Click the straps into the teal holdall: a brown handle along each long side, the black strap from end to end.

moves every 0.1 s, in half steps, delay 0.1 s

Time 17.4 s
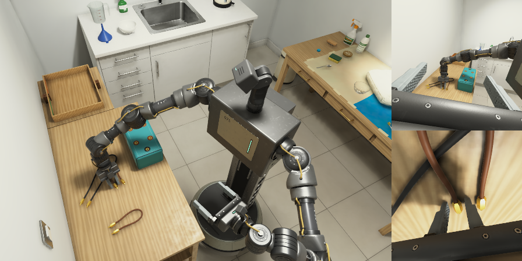C551 R397853432524593471578500563030e428761480 L512716357431507572572519567110e608755308

hold
hold
hold
hold
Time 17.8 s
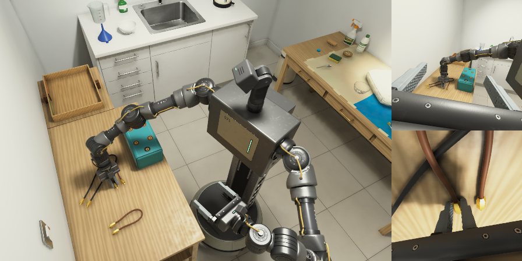C551 R397853432524593471578500563015e428761480 L512716358431507572572519567110e608755308

hold
hold
R498492503498498503500
R496482505497496508500
R494474508492490514500
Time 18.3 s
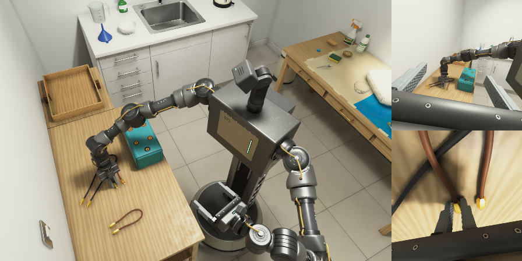C551 R396852432523593470577502564015e428761482 L512716357431507572572518567110e608755308

R495472511488482521500
R493468513484476525500
R491466513482474531500
R488464516484474535500
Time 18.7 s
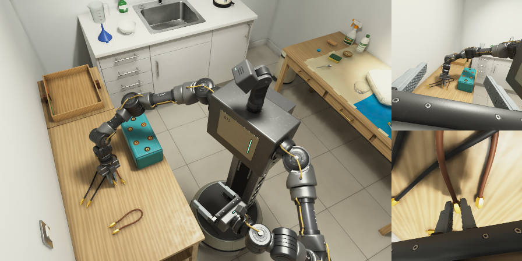C551 R395846435512593464565520573015e426759498 L512716358431507572572519567110e608755308

R489462519485472538500
R490462520486472537500
R488462521487474538500
R486460522491474540500
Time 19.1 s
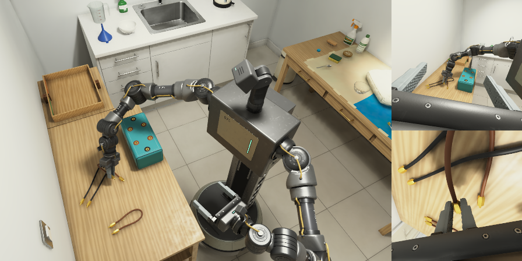C551 R392837439492588454537546581015e428754521 L512716358431507572572519567110e608755308

R488462523493474540500
R487460525493476540500
R487460525495476541500
R487458525497478542500
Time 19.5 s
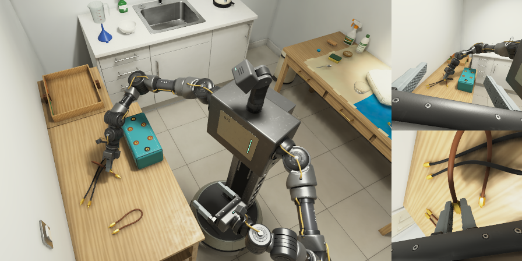C551 R389828445476581447505556583015e432750534 L512716357431507572572519567110e608755308

R487458525498478543500
R487456525501478543500
R488454523503480544500
R489454522504482545500
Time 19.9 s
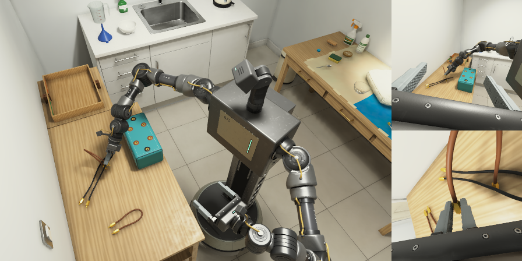C551 R386820449462572443478553582015e435746542 L512716358431507572572519567110e608755308

R491454523504482545500
R491452523507484545500
R493450520507486545500
R493448517509486546500
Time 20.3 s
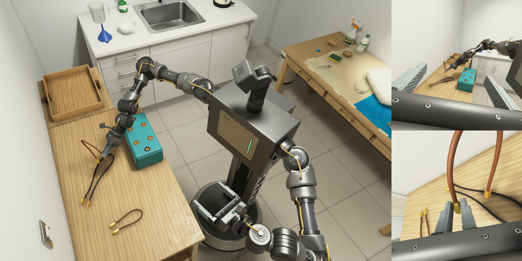C551 R384808454445558440450535579015e441741552 L512716358431507572572519567110e608755308

R494448515512488545500
R495444514512490545500
R496442512513492544500
R499444509510494534500
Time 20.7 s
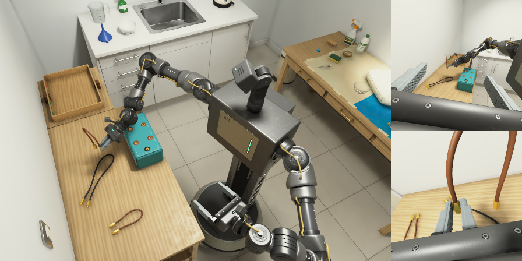C551 R383796458433543439436509577015e444738556 L512716358431507572572519567110e608755308

R498446506508496520500
R498454503503498510500
R499464502
R500480500
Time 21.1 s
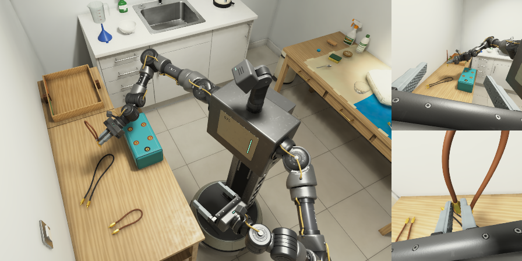C551 R383787459430538439434500576015e446735558 L512716358431507572572519567110e608755308

hold
hold
hold
hold
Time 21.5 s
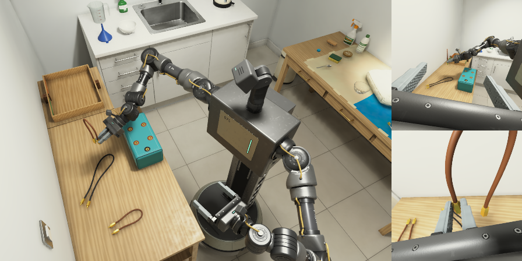C551 R383786459430538439434500576015e446734559 L512716358431507572572519567110e608755308

hold
hold
R516496509
R534492522
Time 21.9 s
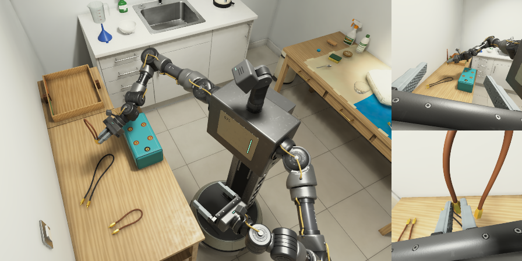C551 R383786459430538439434500576015e446734559 L512716358431507572572519567110e608755308

R551488535
R567486541
R580490550e543462539
R589496557e549464541
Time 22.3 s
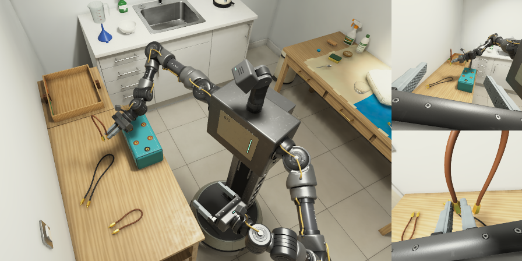C551 R395784466430538440435500576015e452728565 L512716358431507572572519567110e608755308

R592506557e541468532
R590522556
R578546549
R562568540
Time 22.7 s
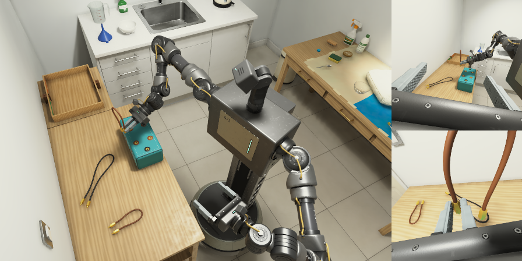C551 R415786479430538439435500576015e460722571 L512716358431507572572519567110e608755308

R538582525
R518584513
R505572504
R503558500
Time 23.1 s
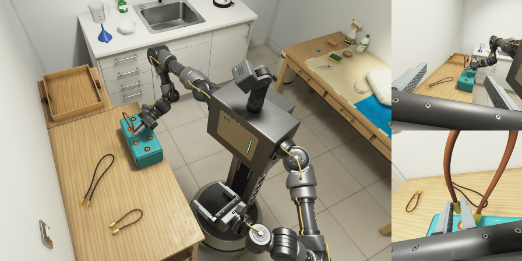C551 R422803484430538439434500575015e454732567 L512716358431507572572519567110e608755308

R501544498
R501534498
R500524500
R500516500
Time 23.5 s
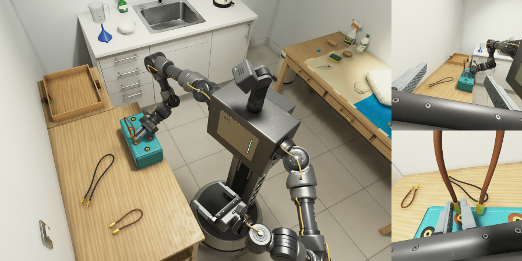C551 R422812484430538439434500576015e450741562 L512716358431507572572519567110e608755308

hold
hold
R502500501
hold
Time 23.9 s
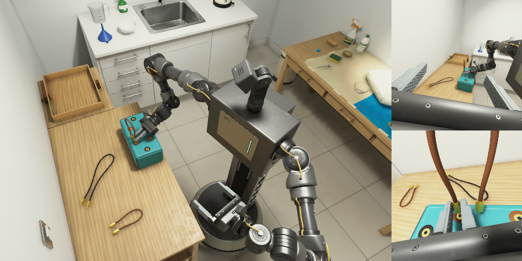C551 R422813484430538439434500576015e449743561 L512716358431507572572519567110e608755308

hold
R498506499
R498512499
R500514500
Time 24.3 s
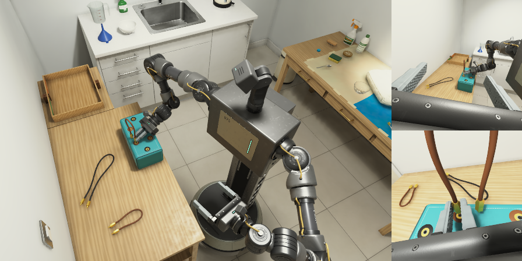C551 R422814484430538439434500576015e449744561 L512716358431507572572519567110e608755308

R501514498
R500514500501500498500
R500516500
R500520500504500498500
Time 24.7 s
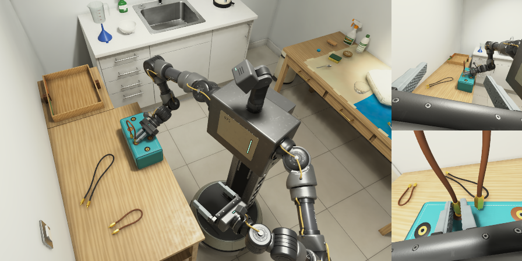C551 R422817484430538439435500576015e449746560 L512716358431507572572519567110e608755308

R500524500505498496500
R499526502505498494500
R499530502
R499532502507500493500
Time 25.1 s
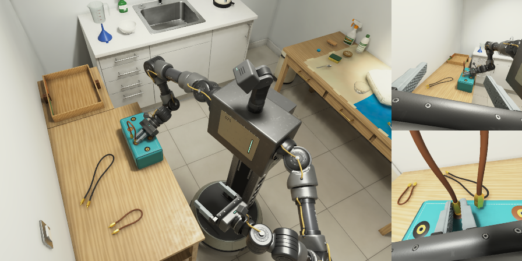C551 R422818484430538439434500575015e448747559 L513716357431507572572519567110e608755308

R499536502
hold
R499526502
R499518502505500494500
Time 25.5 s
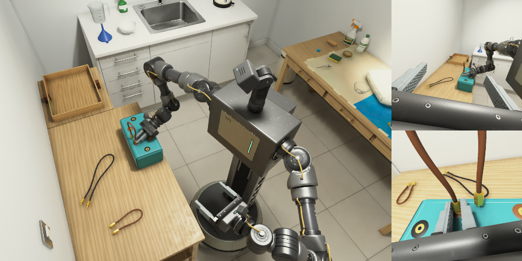C551 R422819484430538439434500575015e448748558 L513716357431507572572519567110e608755308

R499510502502500497500
R500504500501500498500
R500498500500500500500
R500496500
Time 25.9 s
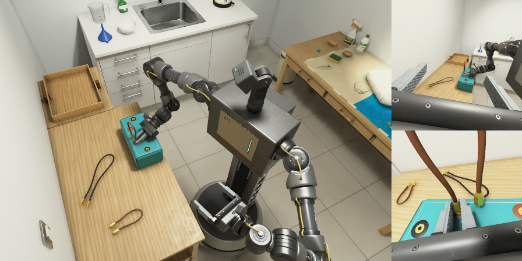C551 R422819484430538439434500575015e448748559 L512716357431507572572519567110e608755308

hold
hold
R500498500
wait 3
R502500501500500500515
hold
hold
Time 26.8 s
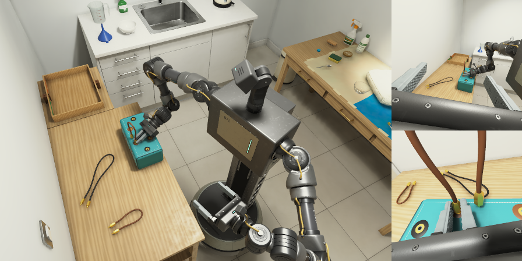C551 R422819484430538439434500575015e448748559 L512716358431507572572519567110e607755308

hold
R500500500
hold
R503496502
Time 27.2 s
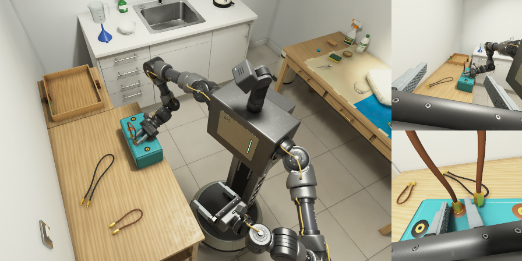C551 R422819484430538439434500575030e448748559 L512716358431507572572519567110e608755308

R513490512499500502500
R525482523
R537474534
R542468545501500498500
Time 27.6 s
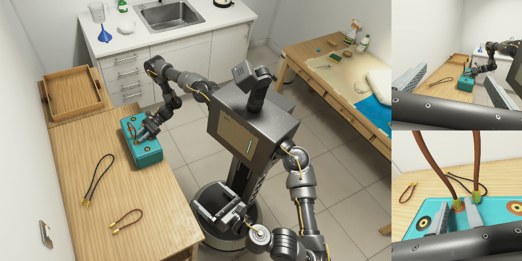C551 R427815488430538439434500575030e450745561 L512716357431507572572519567110e608755308

R541466549502500497500
R526468546506500492500
R497474538511500485500e526402529 Le500500500
R471484523513500482500e525394523
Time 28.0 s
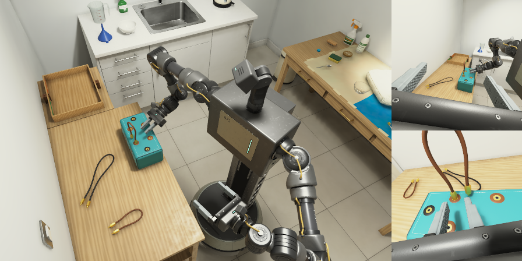C551 R433809497432543441435501576030e454736566 L512716358431507572572519567110e608755308

R453506500512498484500
R442520481510500490500
R442530471
R451532469
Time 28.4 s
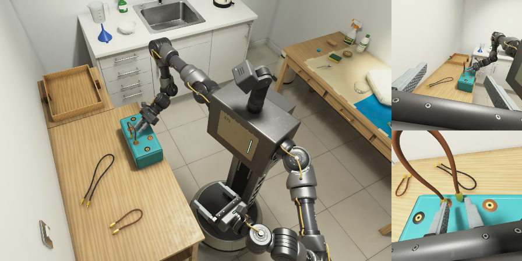C551 R422811496436554444435501576030e457722569 L512716357431507572572519567110e608755308

R464526474
R479518482
R488508489
R496504495
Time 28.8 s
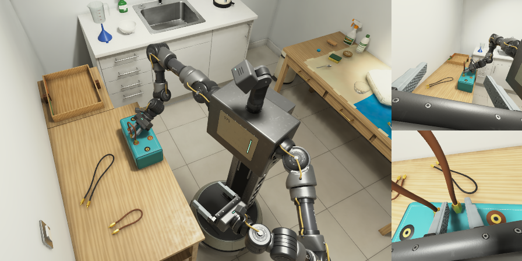C551 R415816491437554445435501576030e454729566 L512716358431507572572519567110e607755308

R498502499
hold
hold
R501500498500500500470
hold
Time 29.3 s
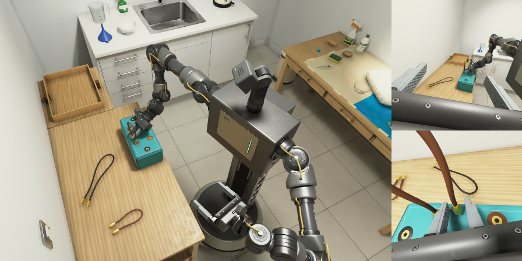C551 R415817491436554445435501576030e454729566 L512716358431507572572519567110e607755308

hold
hold
hold
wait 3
R498490506500502500500
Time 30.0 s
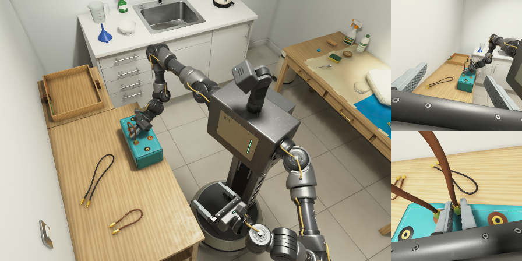C551 R415817490437554445435501576015e454729566 L512716358431507572572519567110e607755308

R497480515500506500500
R491474533500512500500
R485474551499518502500
R480482562499518502500
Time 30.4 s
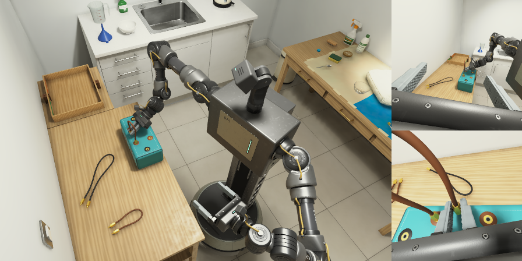C551 R413813496433554449440501580015e455725567 L512716357431507572572519567110e607755308

R480492562499518502500
R485502548500516503500
R490512530500510503500
R495516514500506500500
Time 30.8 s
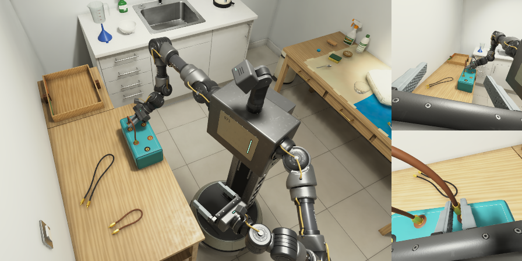C551 R410812507427553457450500586015e457721569 L512716358431507572572519567110e607755308

R498514503
hold
hold
hold
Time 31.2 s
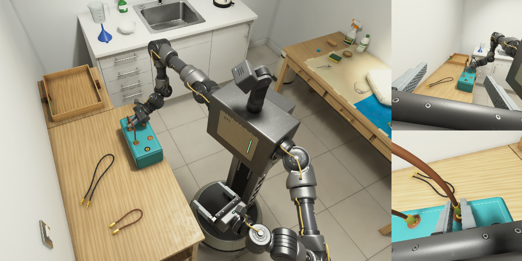C551 R409814508426553458451500587015e456723568 L512716358431507572572519567110e607755308

R501506498
R500514497
R498516499
R500514500
R502514501
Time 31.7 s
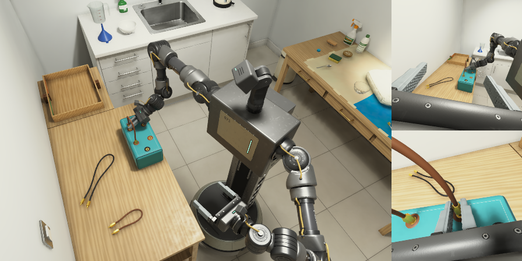C551 R409816508426553458451500587015e455726567 L512716358431507572572519567110e607755308

R502516501501500498500
R502520501502500497500
R500524503504500495500
R500526503504498495500
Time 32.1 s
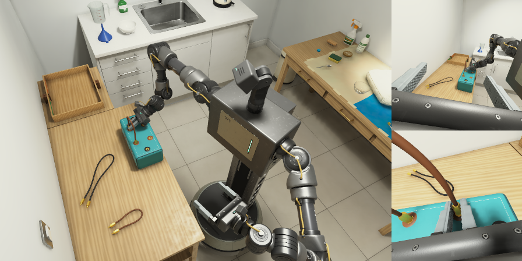C551 R409818508426552459451500587015e454728567 L513716357431507572572519567110e607755308

R500530503505498494500
R500534503
R499536504
hold
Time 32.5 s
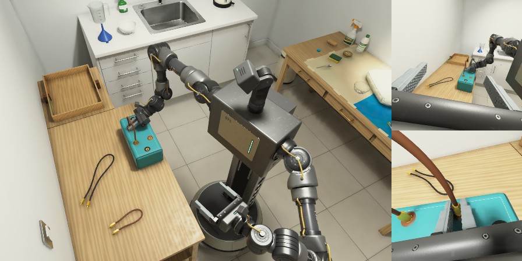C551 R409819508426553459451499587015e454729567 L513716357431507572572519567110e608755308

R500526503503500492500
R500520503502500494500
R500512503501500496500
R502504501501500498500
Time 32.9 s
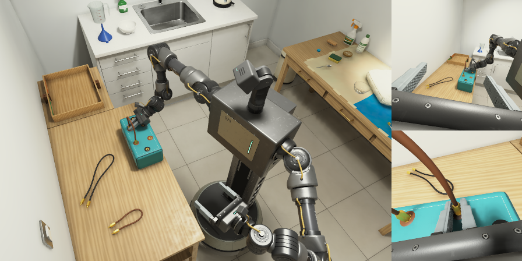C551 R409820508426553458451500587015e454729567 L513716357431507572572519567110e608755308

R500498500500500500500
R501496498
hold
hold
R501498498
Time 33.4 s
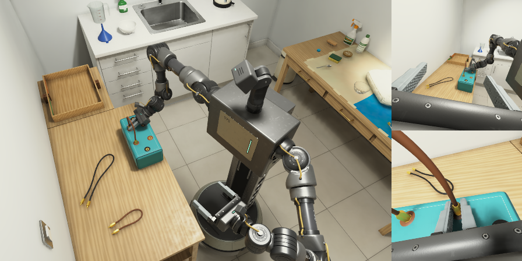C551 R409820508426553458451500587015e454729567 L512716358431507572572519567110e607755308

hold
hold
hold
R502498501500500500515
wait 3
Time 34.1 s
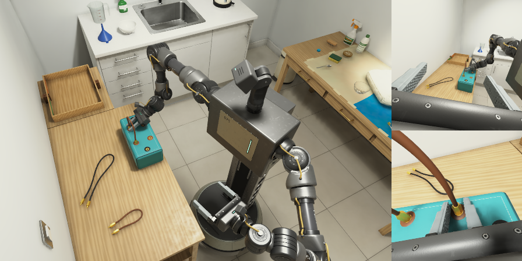C551 R409819508426553458451500587030e454729567 L512716358431507572572519567110e607755308

hold
R508494503
R517482510499500502500
R528470516
R535464520
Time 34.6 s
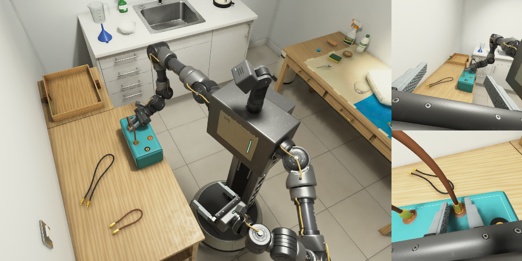C551 R411818509426552458451500587030e455727567 L512716358431507572572519567110e607755308

R540462527501500498500
R540464534502498497500
R536472553505492494500
R526482576510484490500
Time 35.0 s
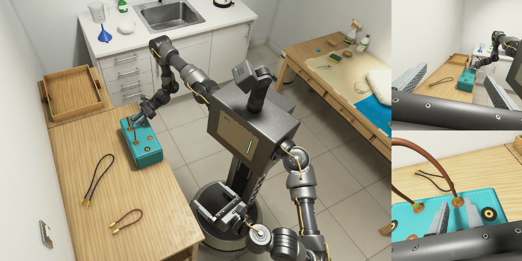C551 R419810514427554458450500587030e458718569 L512716358431507572572519567110e607755308

R511500594511482488500
R494520604511482488500
R478536605509482487500
R470544602509484487500
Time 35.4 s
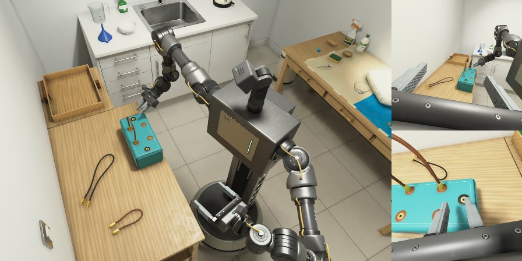C551 R421810536438563454439498579030e461706568 L512716357431507572572519567110e608755308

R466548599510484490500
R465548596510484490500
R468544588510486490500
R473536574507488493500
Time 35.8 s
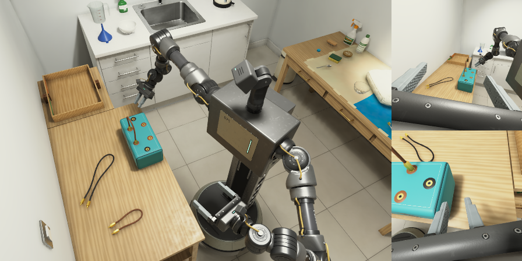C551 R415819555449570451430499571030e459712569 L512716358431507572572519567110e607755308

R479528559506490495500
R486520547505490494500
R491512533504492495500
R495508521504496498500
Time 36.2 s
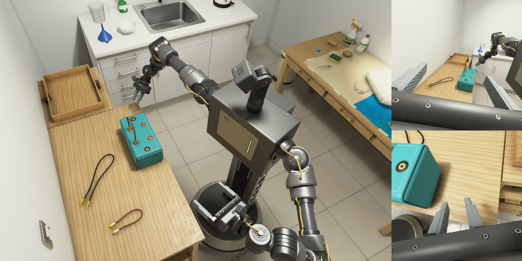C551 R410826569458575450424500565030e457724569 L512716358431507572572519567110e607755308

R499504512503498500500
hold
hold
hold
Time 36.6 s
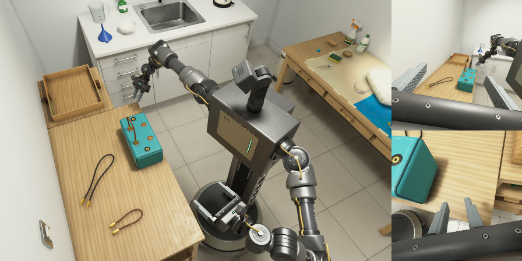C551 R410827572460577450422500563030e456728568 L512716358431507572572519567110e607755308

B500500498
B499500492
B498500482
B497500471
